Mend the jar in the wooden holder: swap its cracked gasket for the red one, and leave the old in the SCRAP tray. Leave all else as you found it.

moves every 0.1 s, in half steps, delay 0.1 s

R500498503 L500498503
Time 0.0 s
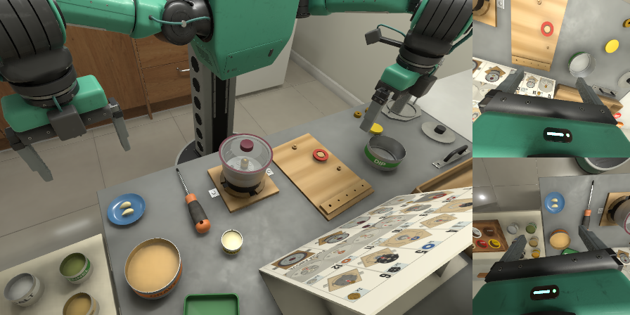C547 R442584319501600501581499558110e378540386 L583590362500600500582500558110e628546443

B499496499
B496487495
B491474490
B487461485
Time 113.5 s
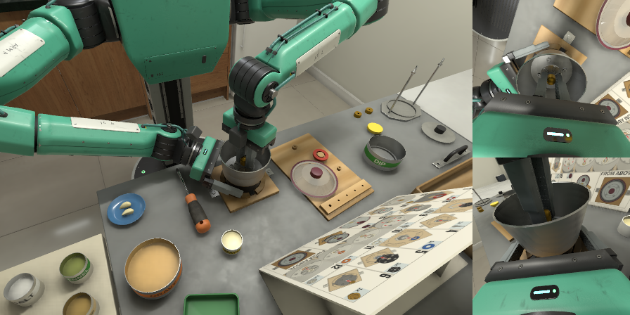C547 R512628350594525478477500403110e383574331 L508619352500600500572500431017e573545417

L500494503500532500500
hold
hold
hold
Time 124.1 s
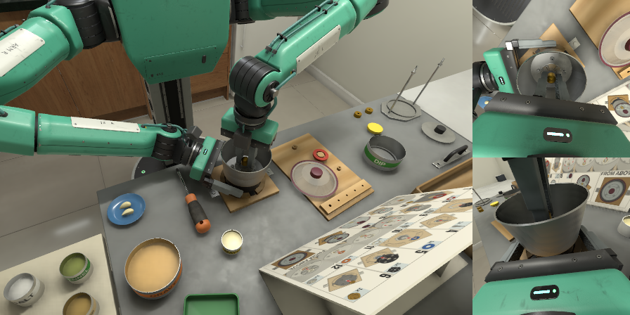C547 R512628350594525478477500403110e383574331 L509619351500600500591500458017e572542417

L500500503500616500500e508528496
L500500503500616500504e505522497
L500500503500614500500
L500498503500614500500e505524497
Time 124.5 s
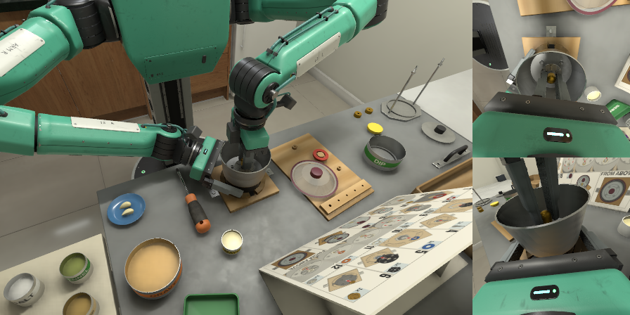C547 R512628350594525478477500403110e383574331 L509619351500600500519500402018e573547417

L500498503500616500500e506518500
L500498503500616500500
L500498503500616500500e503518497
L500498503500616500500
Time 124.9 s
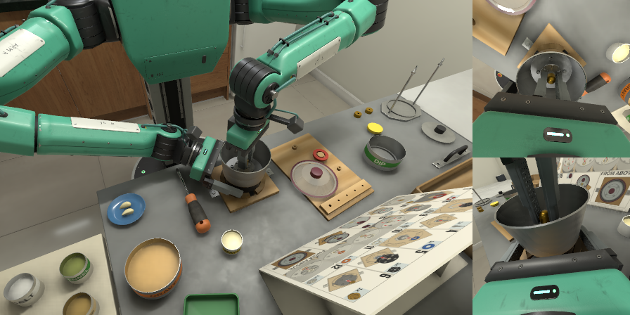C547 R512628350594525478477500403110e383574331 L509619351500600500440500420018e574551417

L500500503500616500500e503518497
L499500504500616500500
L500500503500590500500
L500500503500546500500
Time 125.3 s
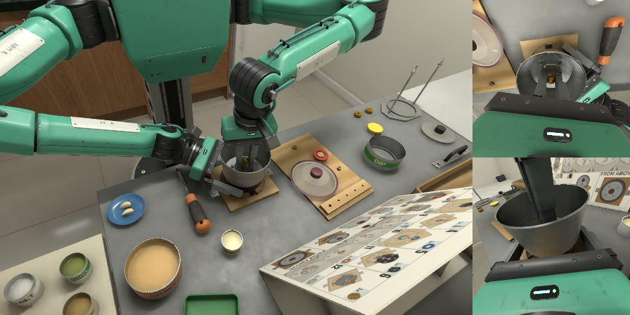C547 R512628350594525478477500403110e383574331 L509619351500600500402500481018e575554416

hold
hold
L500498503500500500510
L502498501500500500509
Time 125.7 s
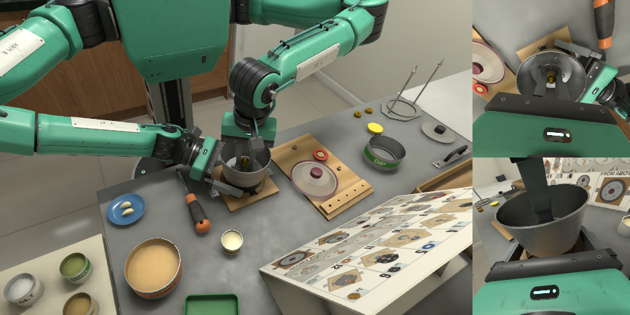C547 R512628350594525478477500403110e383574331 L509619351500600500401500511018e575556416

hold
L500498503
L499496504
L500480503
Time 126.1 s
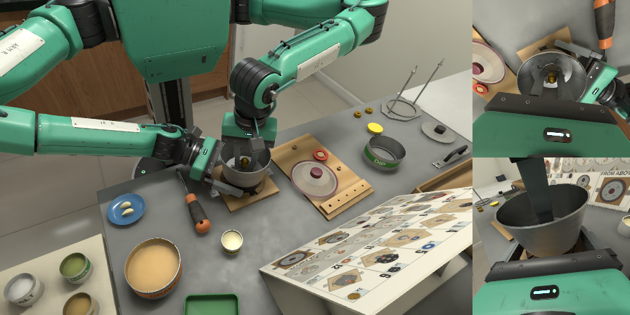C547 R512628350594525478477500403110e383574331 L509619351500600500401500511027e575556416

L500464503e496478502
L500454503
L499458502
L499472502
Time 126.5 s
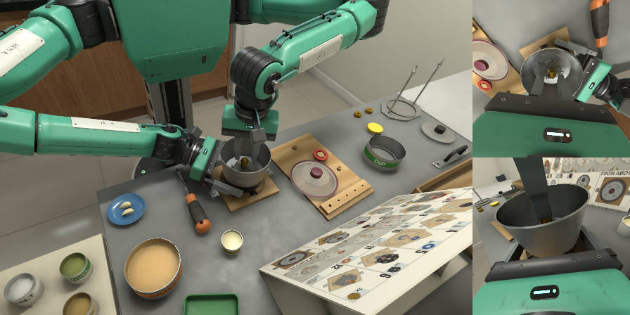C547 R512628350594525478477500403110e383574331 L509614351500600500401500511027e575552417

hold
hold
hold
L500498503500464500500
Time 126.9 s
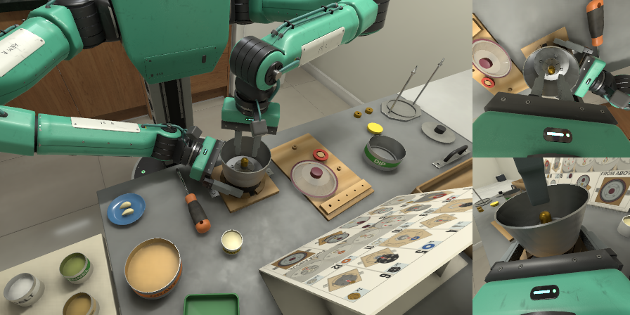C547 R512628350594525478477500403110e383574331 L509610351500600500401500511027e575551417

L500498503500428500500e497490500
L502498501500414500500
L499498502500412500500e494486500
L499500502500412500500
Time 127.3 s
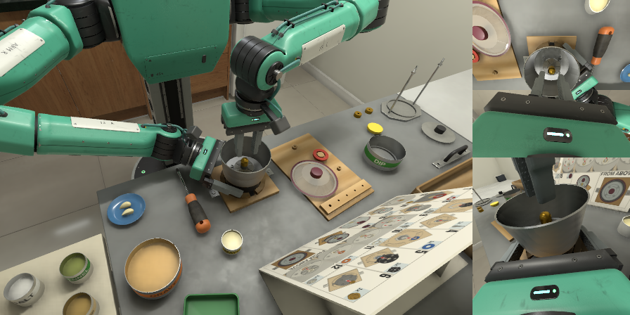C547 R512628350594525478477500403110e383574331 L509610351500600501407500463027e574549418

L500498503500418500500
L500496503500448500500
hold
hold
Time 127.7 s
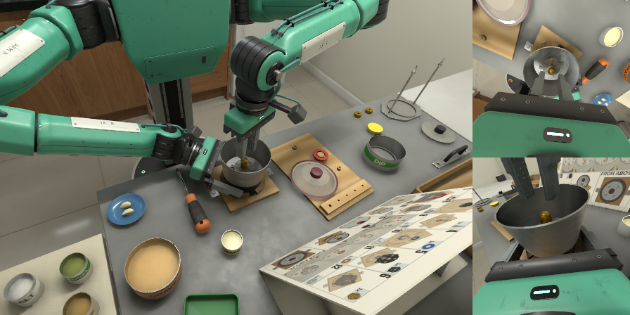C547 R512628350594525478477500403110e383574331 L509610351500600501433500426027e574547418

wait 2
R497496503
R486488507
R474478509
R467472509
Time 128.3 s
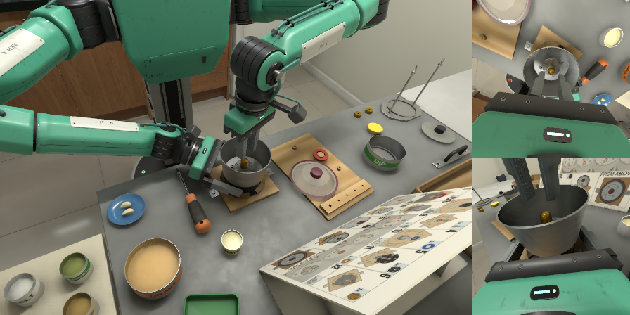C547 R511627350594525478477500403110e382573331 L509610351500600501434500425027e574547418

R463474510
R453476513
R440476515
R432464506
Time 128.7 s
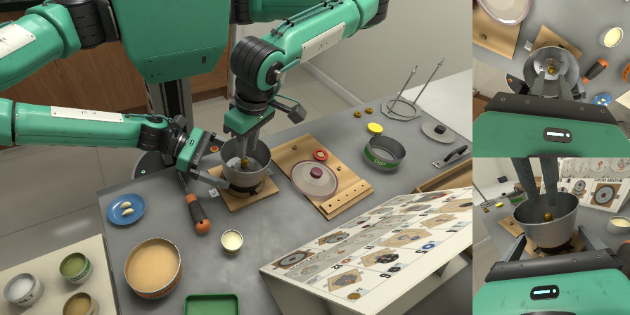C547 R503622352594525478477500403110e373570333 L509610351500600501434500425027e574547418

R431452495
R432440482
R434430473
R435426469e403454559
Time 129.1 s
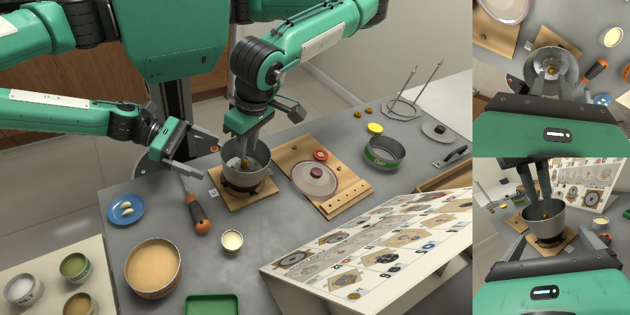C547 R488613351594525478477500403110e354564340 L508610351500600501434500425027e574547418

R435426469
R435426469e412474570
R441430471e422486568
R463454485498500499500
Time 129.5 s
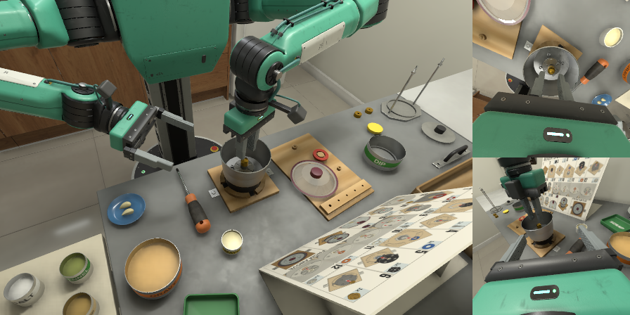C547 R474598344594525478477500403110e333556355 L509610351500600501434500425027e574547418

R490482497
hold
hold
hold
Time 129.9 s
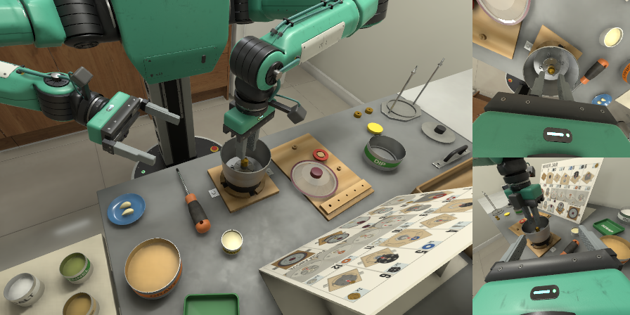C547 R469592342594525478477500403110e327555360 L509610351500600501434500425027e574547418

hold
hold
R507492511494494500500
R518484523483482501500
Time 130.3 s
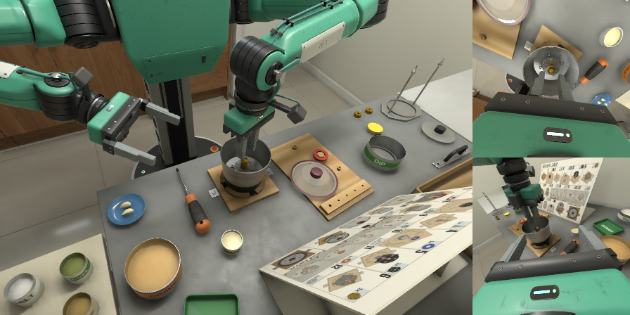C547 R469592342594525477477500403110e327555360 L508610351500600501434500425027e574547418

R529478537472470502500
R537474552462460502500
R540474568451450503500
R538480582442438504500
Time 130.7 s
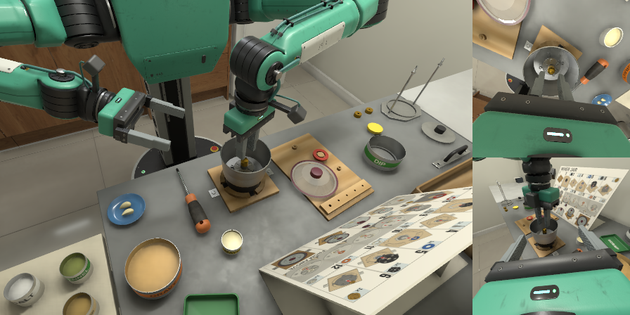C547 R474588349597523492496481402110e331553357 L509610351500600501434500425027e574547418

R535490589432430506500
R526504590425424508500e556492461
R517518585419420510500e562500458
R506532568414418512500e567504457
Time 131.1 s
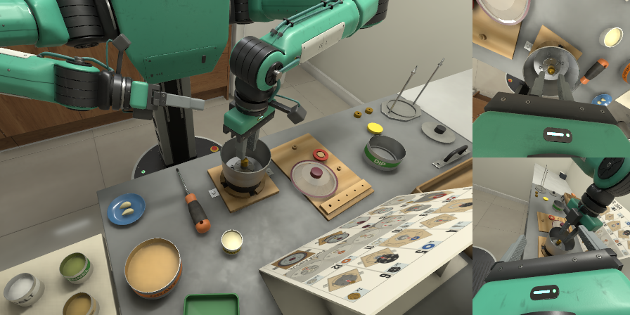C547 R482586366591532527541440431110e341550351 L509610351500600501434500425027e574547418

R498542546413420513500e572504458
R496544520412424515500e573508460
R498540493413430516500e575514461
R501532467416438516500e575514467
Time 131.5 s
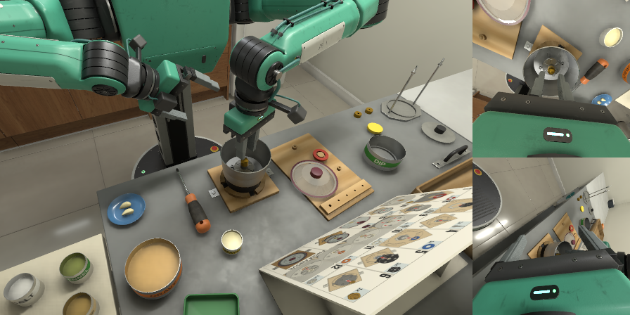C547 R482593376568559543566425500110e355550342 L509610351500600501434500425027e574547418

R507520451420446514500e571516471
R512506439426456513500e570518475
R516494438433466514500e563518478
R517484439440474512500e555518481
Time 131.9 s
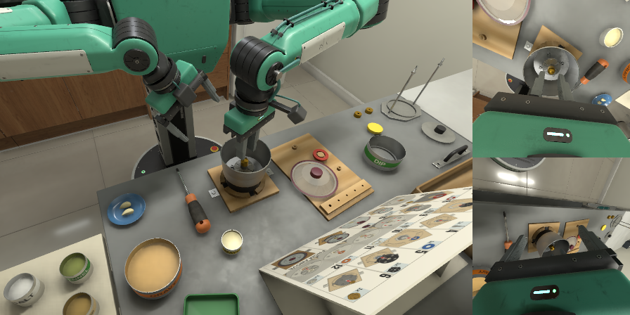C547 R483599366543589518555458573110e369554336 L509610351500600501434500425027e574547418

R514480446453482510500e547516487
R512478458462488508500e535514490
R509480468472494505500e529512493
R505486481483498504500e518512494
